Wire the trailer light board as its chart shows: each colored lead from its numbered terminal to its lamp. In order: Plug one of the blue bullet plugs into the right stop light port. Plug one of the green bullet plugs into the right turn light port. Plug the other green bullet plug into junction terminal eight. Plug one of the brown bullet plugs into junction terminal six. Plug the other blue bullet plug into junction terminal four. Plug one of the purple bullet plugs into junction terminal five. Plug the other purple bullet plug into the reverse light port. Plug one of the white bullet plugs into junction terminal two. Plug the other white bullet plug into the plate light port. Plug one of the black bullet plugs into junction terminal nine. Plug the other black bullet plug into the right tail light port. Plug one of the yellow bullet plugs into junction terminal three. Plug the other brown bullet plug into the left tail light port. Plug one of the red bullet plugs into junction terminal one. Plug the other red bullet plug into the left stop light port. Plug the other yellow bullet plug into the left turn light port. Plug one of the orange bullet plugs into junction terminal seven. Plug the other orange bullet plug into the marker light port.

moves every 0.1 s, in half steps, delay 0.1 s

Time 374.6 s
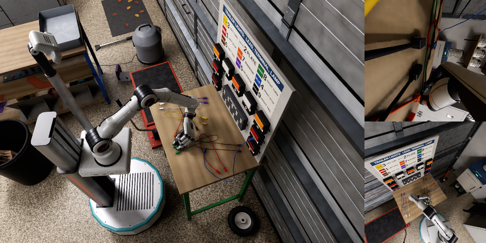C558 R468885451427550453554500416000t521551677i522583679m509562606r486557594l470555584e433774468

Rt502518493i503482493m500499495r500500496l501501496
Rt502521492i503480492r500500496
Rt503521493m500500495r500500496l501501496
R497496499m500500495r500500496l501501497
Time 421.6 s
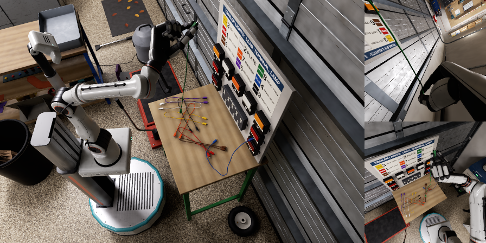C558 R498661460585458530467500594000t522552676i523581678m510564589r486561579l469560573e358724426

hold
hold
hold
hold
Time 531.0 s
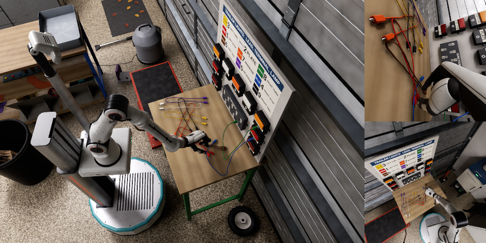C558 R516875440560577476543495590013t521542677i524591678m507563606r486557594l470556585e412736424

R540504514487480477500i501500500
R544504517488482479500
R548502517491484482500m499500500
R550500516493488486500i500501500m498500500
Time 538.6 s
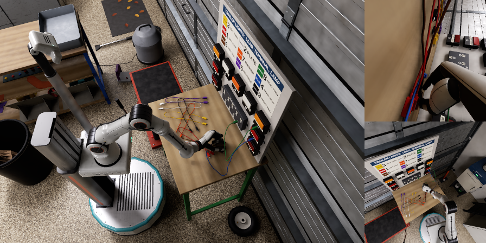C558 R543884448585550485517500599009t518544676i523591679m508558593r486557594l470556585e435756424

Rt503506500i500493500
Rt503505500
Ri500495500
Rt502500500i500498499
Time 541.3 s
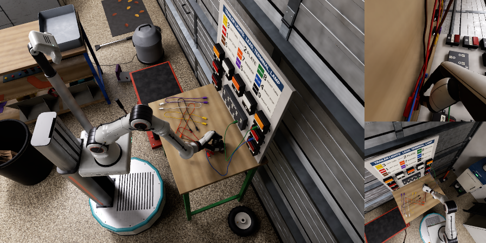C558 R542885447585550485517500599001t519550676i523583678m509562593r486558582l469558575e435757424

Rt501501499
R496504500i501501500
hold
hold
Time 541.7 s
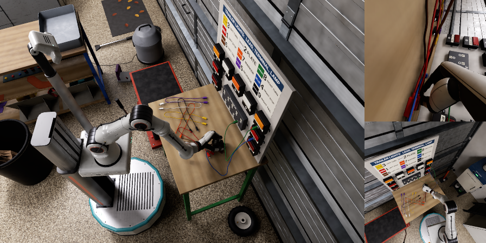C558 R542885447586550485517499599001t519551675i523583678m509562593r486558582l469558575e436757423

Rt501501500
Rt502500501i499499500m500499512r500499511l501497510
Rt502506499i500493498m500499509r500499509l501498507
Rt503513496i502485495m500500503r500500503l501500503
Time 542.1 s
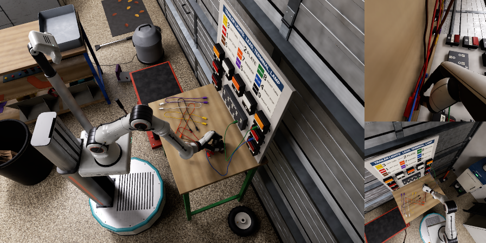C558 R542885447586550485517499599000t519550676i523583678m509561599r486557588l470556580e436757423

Rt504518494i503481493m500500495r500500496l501501496
Rr500500496
Rt503517494i503481493m500500496r500501496l501501497
Rm500500496r500501496l500501497
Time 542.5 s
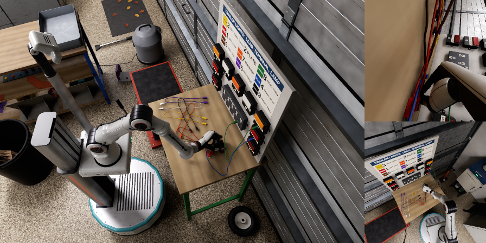C558 R542885448586550486517499599000t520553675i523581677m509561597r486557586l470556578e436757424

Rm500500496r500501496l500501497
Rm500500496r500501496l500501497
hold
Rm500501497r499502498l500501498
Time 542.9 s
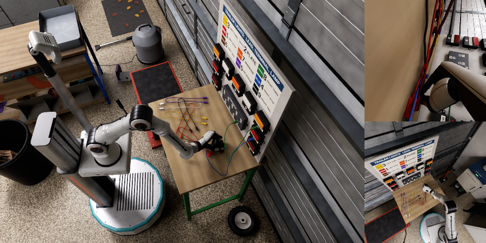C558 R542885448586550486517499599000t520553675i523581677m509562592r486559582l470558574e436757424

hold
Rm500502498r499502498l500501499
hold
R495494498t503519494i504479492
R495478498t503520493i504478491
R481462493t503518494i503481493
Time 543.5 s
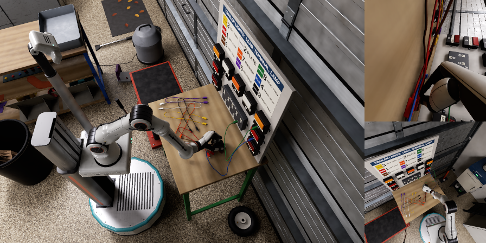C558 R542885447585550486517500599000t519553675i523581677m510564589r485561579l469560572e435757424

R457458485t503515495i502484494
R428468475498498496500t503512496i502487495m500500499
R410478466499496494500t503515495i503484494
R406480452500496491500t503517494i503482493
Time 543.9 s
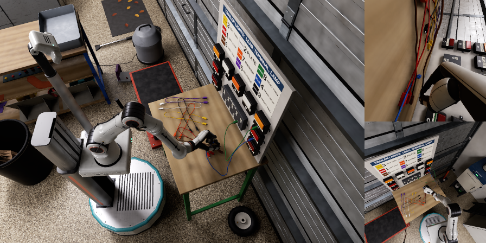C558 R531877444586549486516500599000t519552675i523581677m510564589r485561579l469560572e428749422

R417472438501496488500t503520493i503480492
R437464424502494486500t503521493i503479492
R462456412501492484500
R481450405501492484500
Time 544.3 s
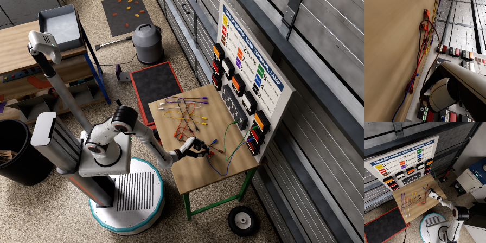C558 R515870430591541491511497599000t519553675i523581677m510564588r485561579l469560572e420743412

R494446401501494484500
R500446402501494484500
R502444403501492484500
R504438407500492482500
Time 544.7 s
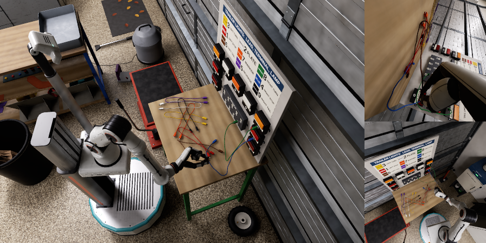C558 R513858409595530497505495600000t519553675i523581677m510564588r485561579l469560572e414741400

R503428414500494482500
R505416431500494482500
R507404450500494482500
R508398470500494482500
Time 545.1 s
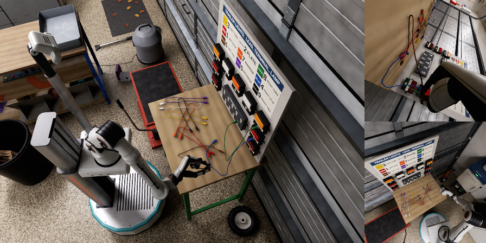C558 R514841393598518503498494600000t519553675i523581677m510564588r485561579l469560572e408740393

R508394485500492482500
R508392494502492481500
R509390496502492481500
R508390498501492479500
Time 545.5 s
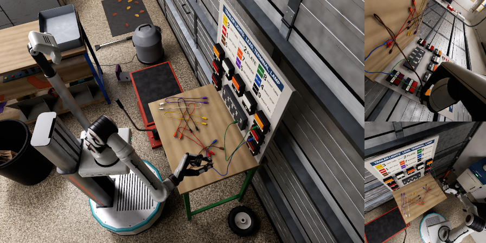C558 R516817390599506508492494599000t519553675i523581677m510564588r485561579l469560572e401736396

R510390497501492479500
R508392498502492481500
R506390499502492481500
R505390506501492479500
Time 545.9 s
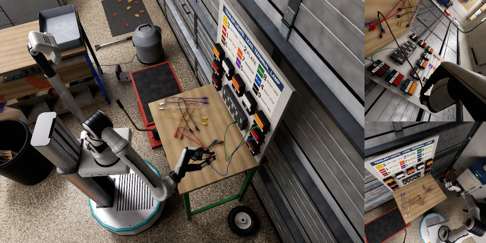C558 R518793389599494514486494599000t519553675i523581677m510564588r485561579l469560572e396732400

R504392513501490479500
R501394521502490481500
R499394530502492481500
R494394538501492479500
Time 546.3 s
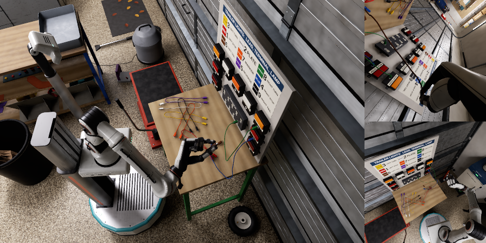C558 R519770393596482520479495598000t519553675i523581677m510564588r485561579l469560572e392730403

R492400544501492479500
R492402544502492481500
R492400544502490481500
R492402544500492482500
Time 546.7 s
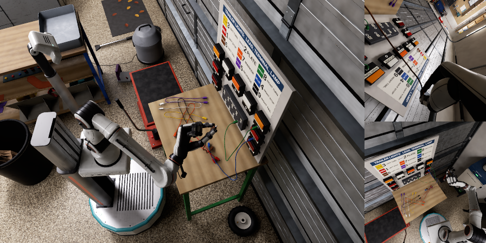C558 R517747402592469525473497596000t519553675i523581677m510564588r485561579l469560572e387727409

R492404544501494484500
R491408542501494488500t503518494i503481493
R491416537500494491500t504519493i504479492
R491426533501496493500t504521492i504478491
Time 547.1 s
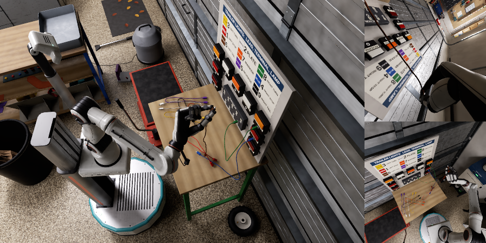C558 R516727412587461529469500595000t519553675i523581677m510564588r485561579l469560572e382725414

R493438528
R493446523501500497500
R493456519
R495468513t503518494i503481493
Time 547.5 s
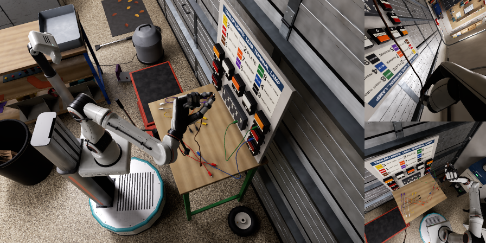C558 R515713418586459530468500595000t519553675i523581677m510564588r485561579l469560572e379725417

Rt503510497i502488496r500501499l500500499
R498498501t502507498i501491497
hold
Rl501500500
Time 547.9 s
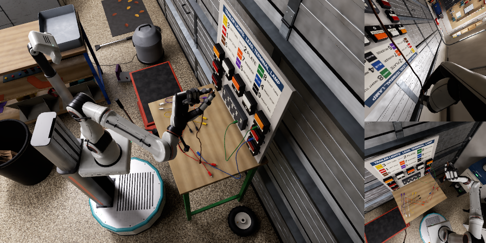C558 R515711419586458529468500595000t519552675i523581678m510564588r486561579l468560572e377724418

hold
hold
hold
hold
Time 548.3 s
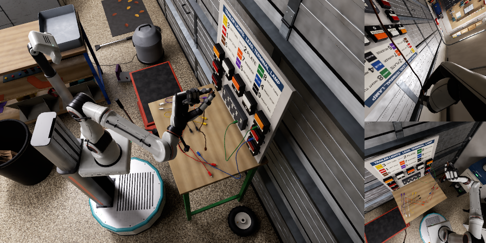C558 R515711419586458530468500595000t519552675i523581677m510564588r486561579l469560572e377724418

hold
hold
hold
hold
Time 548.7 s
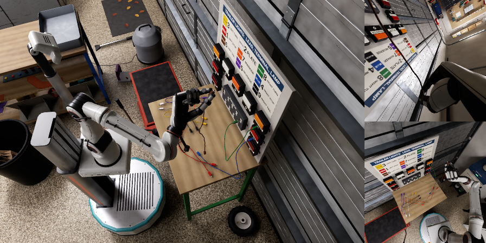C558 R515711419586458530468500595000t519552675i523581677m510564588r486561579l469560572e377724418

hold
hold
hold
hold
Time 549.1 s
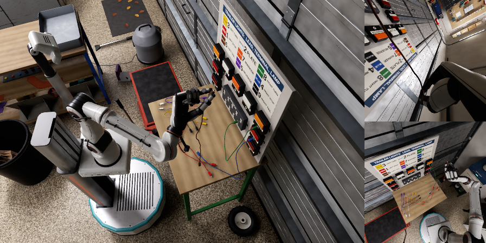C558 R515711419586458530468500595000t519552675i523581677m510564588r486561579l469560572e378724418

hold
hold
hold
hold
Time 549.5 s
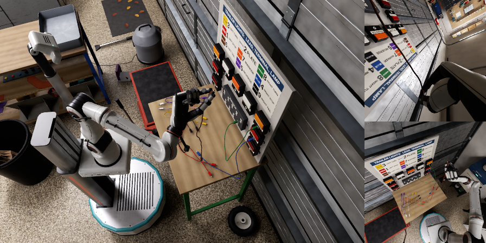C558 R515711419586458530468500595000t519552675i523581677m510564588r486561579l469560572e377724418

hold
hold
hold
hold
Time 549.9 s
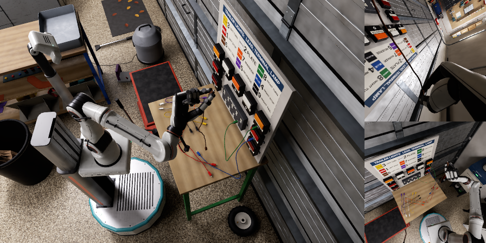C558 R515711419586458530468500595000t519552675i523581677m510564588r486561579l469560572e377724418

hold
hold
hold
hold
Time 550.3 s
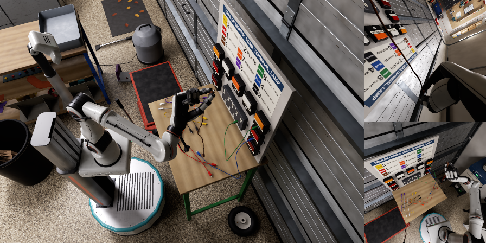C558 R515711419586458530468500595000t519552675i523581677m510564588r486561579l469560572e377724418

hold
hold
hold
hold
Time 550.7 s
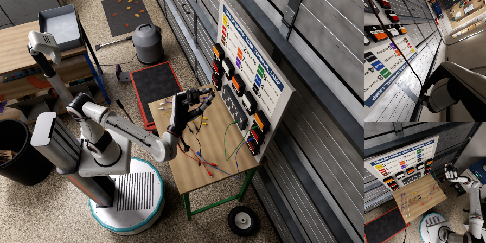C558 R515711419586458530468500595000t519552675i523581677m510564588r486561579l469560572e377724418

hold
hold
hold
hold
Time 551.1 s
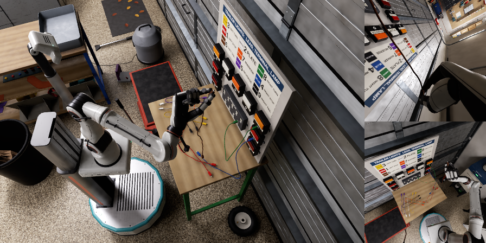C558 R515711419586458530468500595000t519552675i523581677m510564588r486561579l469560572e377724418

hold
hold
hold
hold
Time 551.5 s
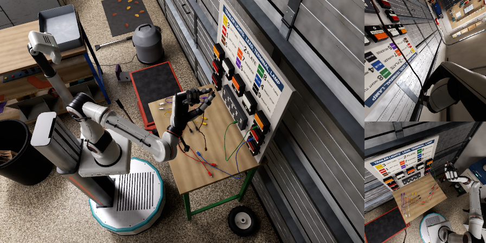C558 R515711419586458530468500595000t519552675i523581677m510564588r486561579l469560572e377724418

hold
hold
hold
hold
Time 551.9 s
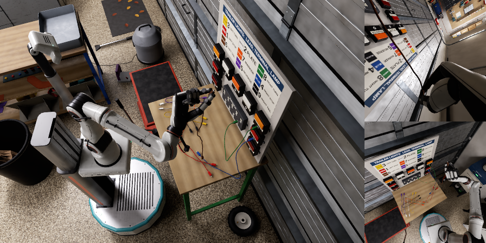C558 R515711419586458530468500595000t519552675i523581677m510564588r486561579l469560572e377724418

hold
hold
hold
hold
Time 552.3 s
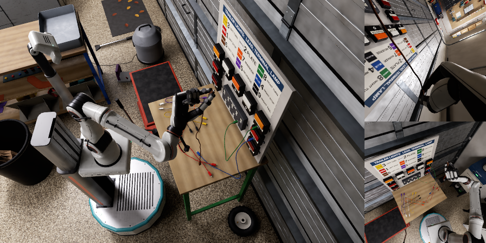C558 R515711419586458530468500595000t519552675i523581677m510564588r486561579l469560572e377724418

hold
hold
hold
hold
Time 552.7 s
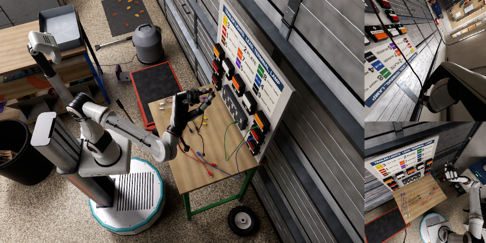C558 R515711419586458530468500595000t519552675i523581677m510564588r486561579l469560572e377724418

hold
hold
Rt501509497i502492497
hold
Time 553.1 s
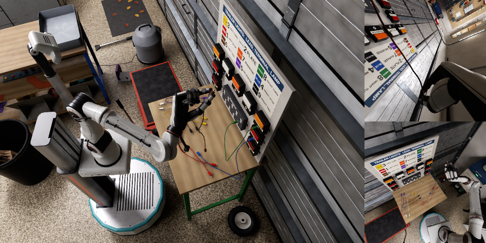C558 R515711419586458530468500595000t519552675i523581677m510564588r486561579l469560572e377724418

hold
hold
hold
hold
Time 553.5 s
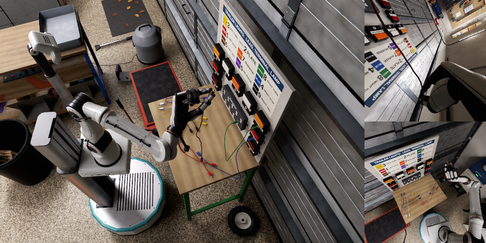C558 R515711419586458530468500595000t519552675i524581677m510564588r486561579l469560572e378724418

hold
hold
hold
hold
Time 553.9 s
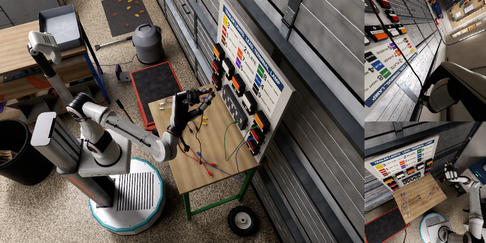C558 R515711419586458530468500595000t519552675i524581677m510564588r486561579l469560572e377724418

hold
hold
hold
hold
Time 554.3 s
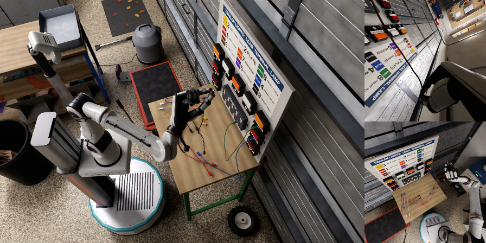C558 R515711419586458530468500595000t519552675i524581677m510564588r486561579l469560572e377724418

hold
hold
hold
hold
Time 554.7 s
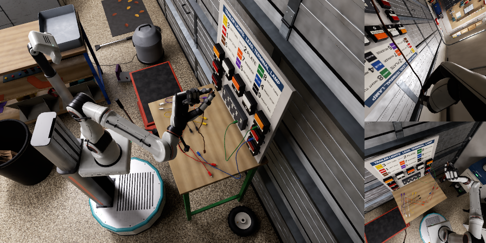C558 R515711419586458530468500595000t519552675i524581677m510564588r486561579l469560572e377724418

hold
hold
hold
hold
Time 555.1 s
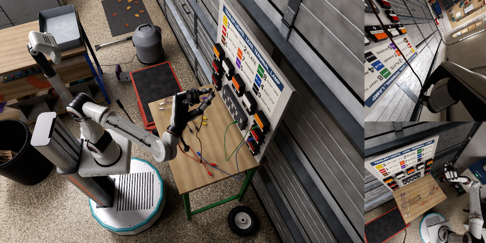C558 R515711419586458530468500595000t519552675i524581677m510564588r486561579l469560572e377724418

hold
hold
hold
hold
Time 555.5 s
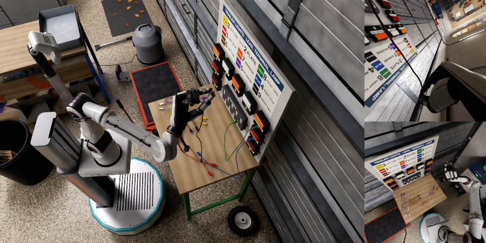C558 R515711419586458530468500595000t519552675i524581677m510564588r486561579l469560572e377724418

Rt502509498i500492498
hold
hold
hold
